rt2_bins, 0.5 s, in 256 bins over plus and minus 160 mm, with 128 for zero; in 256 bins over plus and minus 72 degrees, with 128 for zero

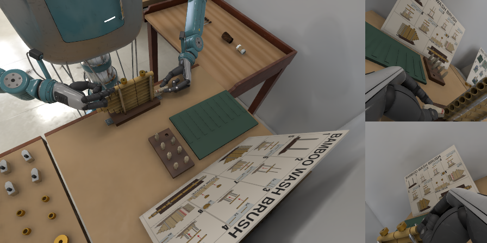R 339 -64 134, 9 97 -24, 99 -6 10, 0, tips 21 44 80, 18 47 124, 6 43 75. L 339 126 37, -4 -98 -20, -98 0 18, 0, tips 15 -36 124, 16 -58 125, 7 -45 63. Base. Camera 745 -163 586, -39 39 -84, 60 80 9

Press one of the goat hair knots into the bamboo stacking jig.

0 128 128 128 128 128 128 255 128 128 128 129 127 128 128 128 128 128 126 128 128 128 128 255 128 128 128 128 128 128 128 128 128 128 128 128
